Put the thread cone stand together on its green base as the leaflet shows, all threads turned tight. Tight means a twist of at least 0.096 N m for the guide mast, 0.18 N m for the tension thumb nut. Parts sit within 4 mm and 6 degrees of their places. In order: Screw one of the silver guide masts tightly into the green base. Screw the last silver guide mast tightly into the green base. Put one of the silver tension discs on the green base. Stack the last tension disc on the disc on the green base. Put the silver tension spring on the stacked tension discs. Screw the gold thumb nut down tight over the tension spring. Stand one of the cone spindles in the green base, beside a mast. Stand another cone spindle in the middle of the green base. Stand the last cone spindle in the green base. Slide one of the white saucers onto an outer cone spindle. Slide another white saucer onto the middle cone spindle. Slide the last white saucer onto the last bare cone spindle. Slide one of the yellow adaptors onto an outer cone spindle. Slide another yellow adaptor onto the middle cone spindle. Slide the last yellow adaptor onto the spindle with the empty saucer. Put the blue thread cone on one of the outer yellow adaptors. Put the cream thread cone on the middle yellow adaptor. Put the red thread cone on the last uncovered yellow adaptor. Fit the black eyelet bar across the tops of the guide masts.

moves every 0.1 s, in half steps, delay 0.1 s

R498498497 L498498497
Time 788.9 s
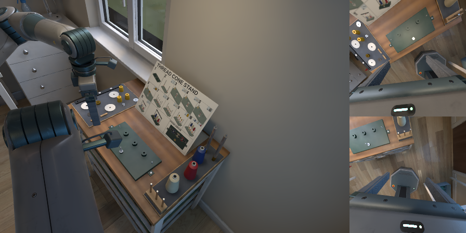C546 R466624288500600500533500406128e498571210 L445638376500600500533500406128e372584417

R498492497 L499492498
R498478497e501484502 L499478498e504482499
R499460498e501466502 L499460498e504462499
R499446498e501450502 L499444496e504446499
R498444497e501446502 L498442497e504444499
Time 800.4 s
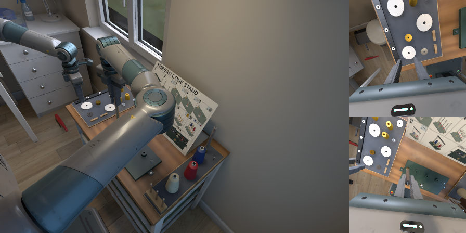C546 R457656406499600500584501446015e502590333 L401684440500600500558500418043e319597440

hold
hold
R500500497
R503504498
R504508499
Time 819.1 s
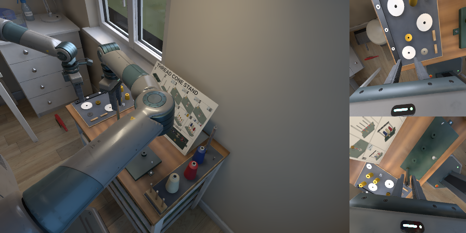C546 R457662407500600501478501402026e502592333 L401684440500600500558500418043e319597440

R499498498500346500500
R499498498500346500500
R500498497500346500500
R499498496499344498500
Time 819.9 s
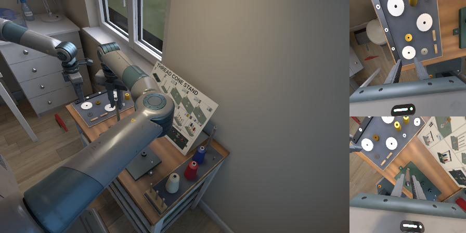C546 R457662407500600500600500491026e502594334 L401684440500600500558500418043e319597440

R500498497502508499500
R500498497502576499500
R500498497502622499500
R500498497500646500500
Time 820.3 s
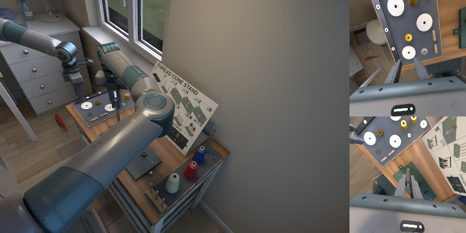C546 R457662407500600500599500486016e502594334 L401684440500600500558500418043e319597440

R500498497500652500500
R500498497500654500500
R500498497500654500500
R500498497500654500500
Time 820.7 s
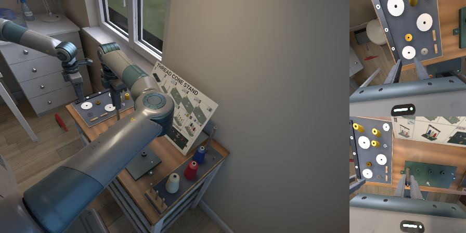C546 R457662407500600500565500424016e502593334 L401684440500600500558500418043e319597440

R500498497500656500500
R500498497500656500500
R500498497500656500500
R502498496500654500500
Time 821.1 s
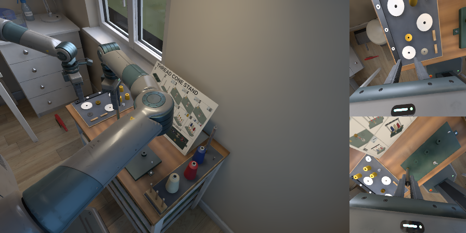C546 R457662407500600500475500403016e502592334 L401684440500600500558500418043e319597440

R501498494500654500500
R501498494500654500500
R501498494500656500500
R501498494500656500500
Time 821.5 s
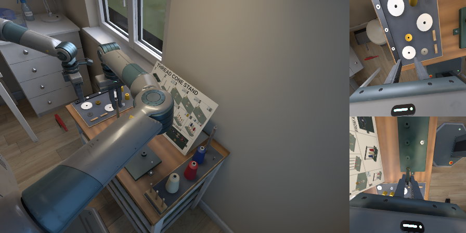C546 R457662407500600500411500455016e502591334 L401684440500600500558500418043e319597440

R499498496500656500500
R499498496500654500500
R499498496500654500500
R499498496500654500500
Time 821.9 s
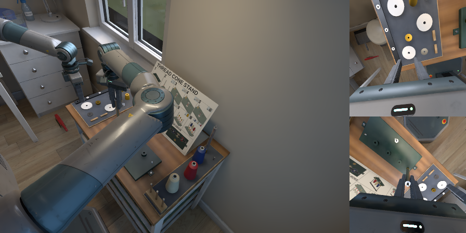C546 R457662407500600500407500538016e501590334 L401684440500600500558500418043e319597440

R499498496500656500500
R499498496500656500500
R499498496500656500500
R499498496500654500500e492480503
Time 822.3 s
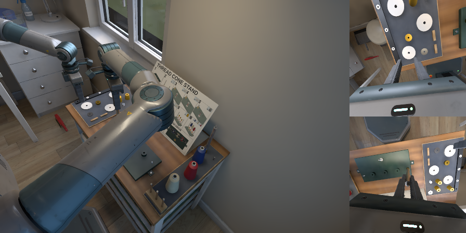C546 R457662407500600500458500591016e501588334 L401684440500600500558500418043e319597440

R499498496500654500500
R499498496500624500500
R499498496500580500500
hold
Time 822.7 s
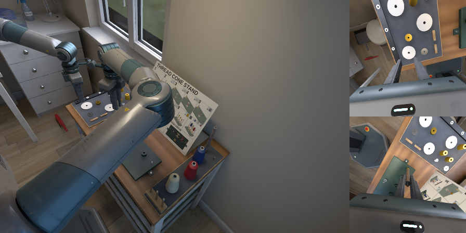C546 R457662407500600500538500593016e501584334 L401684440500600500558500418043e319596440

hold
hold
hold
R498498497500452500510
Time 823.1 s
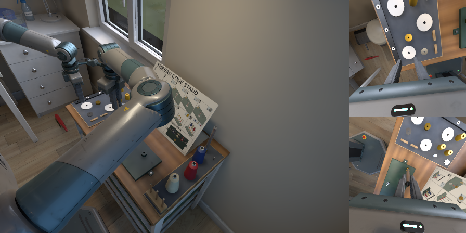C546 R457662407500600500552500585016e501583334 L401684440500600500558500418043e319596440

R498498497500404500500
R499498498502366499500
R500498497502352499500
R500498497502348499500
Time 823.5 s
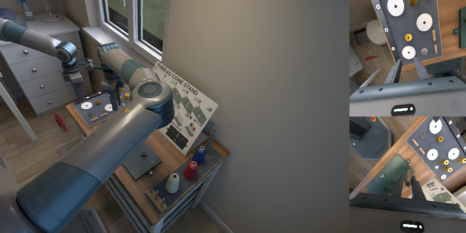C546 R457662407500600500506500600026e501585334 L401684440500600500558500418043e319596440

R500496497500346500500
R500496497500344500500
R500498497500344500500
R500498497502344499500
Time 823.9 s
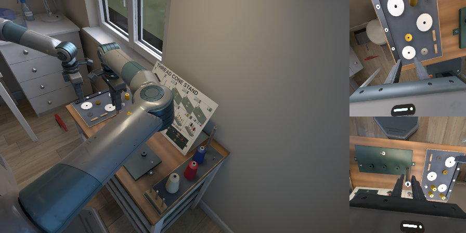C546 R457662407500600500429500571026e501587334 L401684440500600500558500418043e319596440

R500498497502346499500
R500498497502346499500
R500498497499346498500
R499498498499344498500
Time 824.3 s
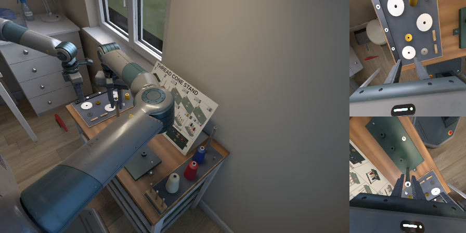C546 R457662407500600501400500493026e502589333 L401684440500600500558500418043e319596440

R499498498500344500500
R498498497500344500500
R499498496500346500500
R499498496500346500500
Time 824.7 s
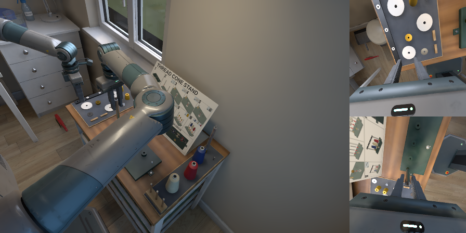C546 R457662407500600500440500420026e502591334 L401684440500600500558500418043e319596440

R500498497500346500500
R500498497500344500500
R500498497500344500500
R500498497502344499500
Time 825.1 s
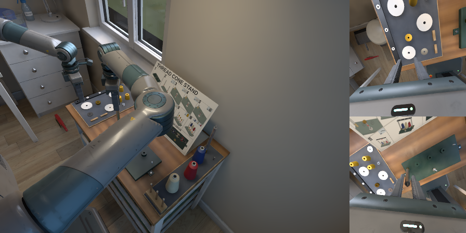C546 R457662407500600500521500402026e502593334 L401684440500600500558500418043e319596440

R499498498502346499500
R499498498502346499500
R500498497499346498500
R500498497499348498500
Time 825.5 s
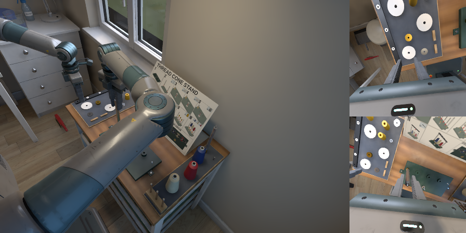C546 R457662407500600501587501451026e502594334 L401684440500600500558500418043e319596440

R500498497499382498500
R499498496500432500475
R499498496500506500500
R500498497500572500500
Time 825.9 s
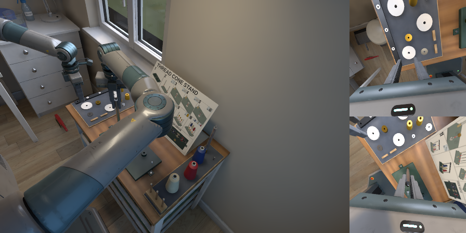C546 R457662407500600500600500509015e502594334 L401684440500600500558500418043e319596440

R500498497500620500500
R500498497500642500500
R499498496500648500500
R499498496500648500500
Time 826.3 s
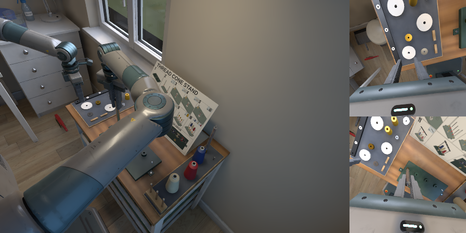C546 R457662407500600500587500451015e502594334 L401684440500600500558500418043e319596440

R499498496500648500500
R500498497500650500500
R500498497500650500500
R500498497500650500500
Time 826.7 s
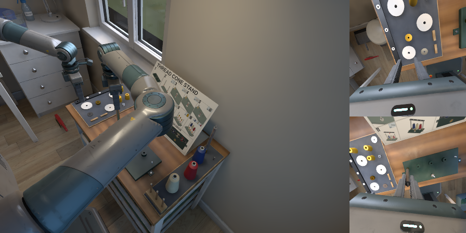C546 R457662407500600500523500403015e502593334 L401684440500600500558500418043e319596440

R499498496502650499500
R499498496502650499500
R500498497500650500500
R500498497500650500500
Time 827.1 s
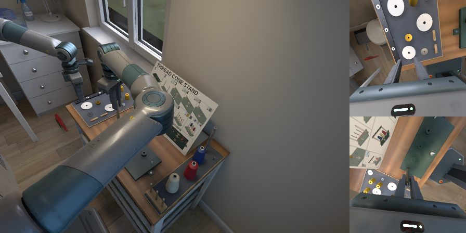C546 R457662407500600500453500412015e502592334 L401684440500600500558500418043e319596440

R500498497500650500500
R499498496502652499500
R499498496500654500500
R500498497500656500500
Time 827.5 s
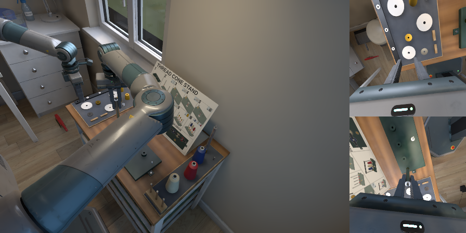C546 R457662407500600500403500475015e502591334 L401684440500600500558500418043e319596440

R500498497500658500500
R499498496500658500500
R499498496500658500500
R499498496500656500500
